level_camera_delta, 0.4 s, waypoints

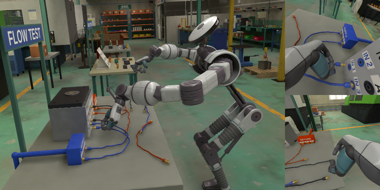R -53 467 2282, -18 84 -52, -94 0 33, 10, tips 24 37 133, 26 80 135, 9 54 93. L -267 614 1450, -70 72 1, -29 -29 91, 0, tips 24 -47 134, 28 -66 136, 9 -56 79. Base. Camera 667, -1 28 96, 100 5 0

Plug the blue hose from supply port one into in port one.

R500500500500500500501t500500499i500500500m500500501 L486501504500499500500t502484491i503516490m500500500 B500500500
